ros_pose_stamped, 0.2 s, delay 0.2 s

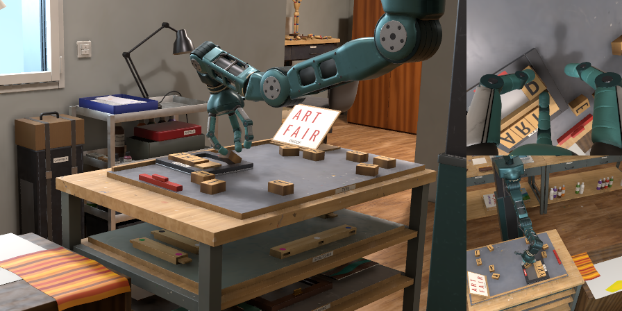R 599 -65 936, -37 3 -93, -42 88 20, 49, tips 0 -25 152, 37 21 152, -26 15 153. Base. Camera -727 1384 1347, 66 -72 -22, -73 -68 3
pose: {position: {x: 0.5989, y: -0.0648, z: 0.9360}, orientation: {x: 0.234, y: -0.953, z: -0.059, w: 0.182}}
gripper: {position: 0.0486}
thumb: {thumb_x: 0.0000, thumb_y: -0.0249, thumb_z: 0.1517}
index: {index_x: 0.0371, index_y: 0.0214, index_z: 0.1521}
middle: {middle_x: -0.0260, middle_y: 0.0150, middle_z: 0.1530}
base: {forward: 0.0000, left: 0.0000, turn_left: 0.000}

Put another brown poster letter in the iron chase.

pose: {position: {x: 0.5983, y: -0.0686, z: 0.9449}, orientation: {x: 0.233, y: -0.953, z: -0.059, w: 0.182}}
gripper: {position: 0.0591}
thumb: {thumb_x: 0.0000, thumb_y: -0.0245, thumb_z: 0.1517}
index: {index_x: 0.0373, index_y: 0.0217, index_z: 0.1521}
middle: {middle_x: -0.0416, middle_y: 0.0243, middle_z: 0.1518}
base: {forward: -0.0001, left: 0.0000, turn_left: -0.001}
